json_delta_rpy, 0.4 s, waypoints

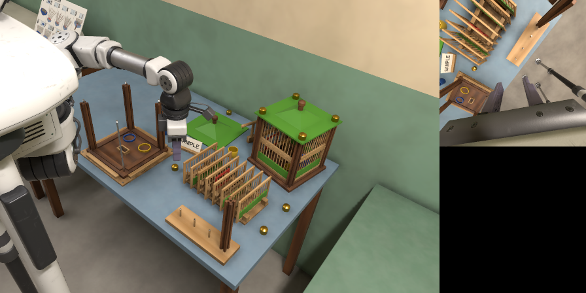R 535 -87 279, 1 1 -100, -68 -74 -2, 42. Base. Camera 13 -609 889, 63 46 -63, 63 -78 7

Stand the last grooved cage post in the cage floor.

{"arm": {"position": {"x": -1.2, "y": -103.2, "z": -3.6}, "rotation": {"roll": -0.5, "pitch": 0.2, "yaw": -31.9}}, "base": {"forward": -0.1, "left": 0.2, "turn_left": 0.0}}
